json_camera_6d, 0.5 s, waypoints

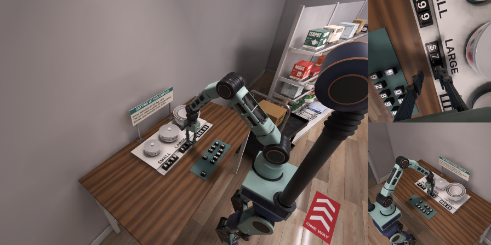R 48 135 1234, -1 78 62, -80 -38 46, 38. Base. Camera 944, 1 -78 -62
{"arm": {"position": [0.048, 0.135, 1.234], "rotation": [-0.595, 0.495, -0.633, -0.804, -0.376, 0.461], "gripper": 0.038}, "base": [0.000, 0.000, 0.000]}

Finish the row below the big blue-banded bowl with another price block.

{"arm": {"position": [0.143, 0.199, 1.160], "rotation": [-0.588, 0.500, -0.636, -0.809, -0.365, 0.461], "gripper": 0.041}, "base": [0.000, 0.000, 0.000]}
